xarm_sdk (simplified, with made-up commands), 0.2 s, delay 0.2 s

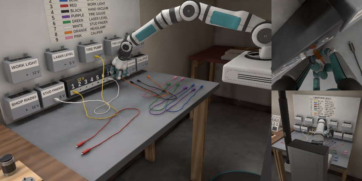R 871 171 78, 52 -3 -86, -86 2 -52, 38, tips 0 28 99, 17 1 146, 16 22 108, -16 21 107, -12 3 144. Base. Camera -164 1193 526, 60 -71 -36, -77 -63 -5
arm.set_servo_cartesian([870.6, 171.4, 78.3, -148.9, -1.0, -92.0])
arm.set_gripper_position(206)
arm.move_thumb(0.0, 27.9, 99.5)
arm.move_index(17.0, 1.1, 146.3)
arm.move_middle(16.1, 21.7, 107.9)
arm.move_ring(-16.0, 21.0, 107.1)
arm.move_little(-11.6, 2.7, 143.8)
base.move(0.0, 0.0, 0.0)

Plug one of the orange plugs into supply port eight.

arm.set_servo_cartesian([874.9, 173.6, 81.7, -149.0, -1.1, -92.0])
arm.move_index(4.0, 0.1, 140.3)
arm.move_middle(16.0, 21.6, 107.7)
arm.move_ring(-15.9, 20.7, 107.5)
arm.move_little(-1.8, -3.0, 139.8)
base.move(-0.1, 0.1, 0.0)
